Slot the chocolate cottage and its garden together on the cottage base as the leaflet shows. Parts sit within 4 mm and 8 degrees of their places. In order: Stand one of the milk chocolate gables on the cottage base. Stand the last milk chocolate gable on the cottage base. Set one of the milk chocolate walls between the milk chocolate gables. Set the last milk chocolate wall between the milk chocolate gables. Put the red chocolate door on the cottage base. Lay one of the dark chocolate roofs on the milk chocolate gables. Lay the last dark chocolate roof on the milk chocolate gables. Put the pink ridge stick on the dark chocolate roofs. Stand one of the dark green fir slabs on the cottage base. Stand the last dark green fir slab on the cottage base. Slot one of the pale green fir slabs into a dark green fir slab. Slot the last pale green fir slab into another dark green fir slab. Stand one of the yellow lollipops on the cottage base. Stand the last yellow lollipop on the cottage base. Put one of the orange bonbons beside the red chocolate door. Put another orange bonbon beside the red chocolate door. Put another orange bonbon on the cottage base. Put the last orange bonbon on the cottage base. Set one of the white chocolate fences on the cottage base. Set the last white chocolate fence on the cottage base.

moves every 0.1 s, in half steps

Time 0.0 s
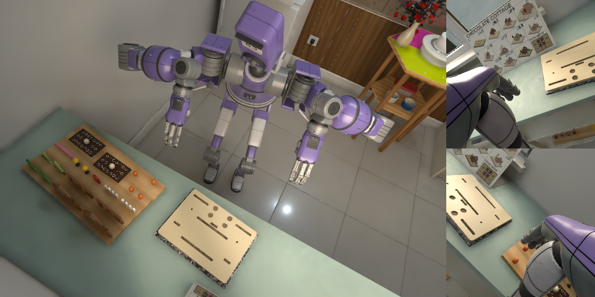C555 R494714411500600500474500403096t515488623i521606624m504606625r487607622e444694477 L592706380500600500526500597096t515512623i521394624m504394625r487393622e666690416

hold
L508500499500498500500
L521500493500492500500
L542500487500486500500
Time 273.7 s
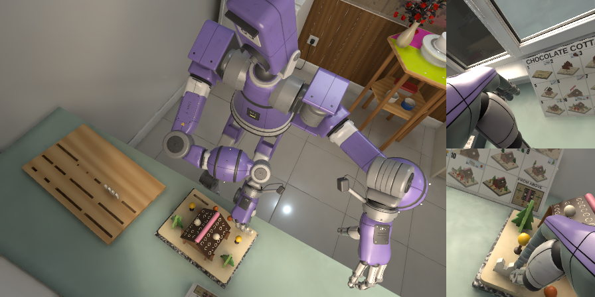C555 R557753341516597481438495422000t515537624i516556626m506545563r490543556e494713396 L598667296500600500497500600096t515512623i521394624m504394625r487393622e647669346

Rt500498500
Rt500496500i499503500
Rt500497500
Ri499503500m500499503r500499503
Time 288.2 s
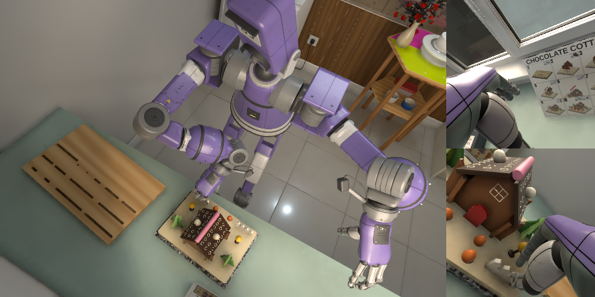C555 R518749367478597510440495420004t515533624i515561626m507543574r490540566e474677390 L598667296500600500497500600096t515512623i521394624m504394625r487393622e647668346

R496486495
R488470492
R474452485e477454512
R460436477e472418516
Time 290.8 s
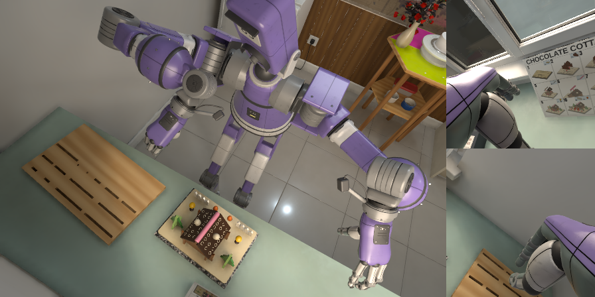C555 R483677366478597510441494420004t515533624i515561626m507543574r490540566e450632430 L598667296500600500497500600096t515512623i521394624m504394625r487393622e647668346

done
